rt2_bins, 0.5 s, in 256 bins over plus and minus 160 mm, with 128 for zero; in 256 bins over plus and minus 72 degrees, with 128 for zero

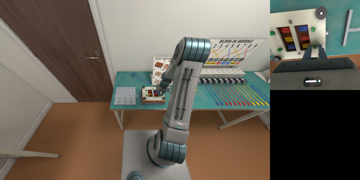R 500 -99 887, 0 0 -100, -1 -100 0, 23. Base. Camera 0 149 1572, 63 -1 -78, -1 -100 0

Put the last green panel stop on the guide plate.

0 114 145 202 128 128 128 108 128 128 128
